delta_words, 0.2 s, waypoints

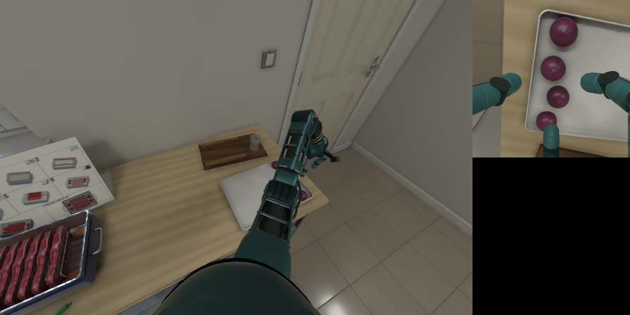R 287 555 462, -1 100 -3, -100 -2 -9, 68, tips 0 -42 152, 36 21 152, -37 21 152. Base. Head 0 47. Camera 698, 0 73 68, 100 0 0

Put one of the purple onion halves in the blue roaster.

R up 1 near 1 tipaway 0 open 1t500501500i500500500m500500500 B507500545
